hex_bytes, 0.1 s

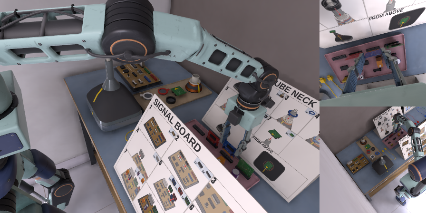R 281 540 463, 4 100 3, 54 0 -84, 55. Base. Camera 624, 4 64 76, 100 -6 0

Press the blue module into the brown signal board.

800800800800800800ADB800800800
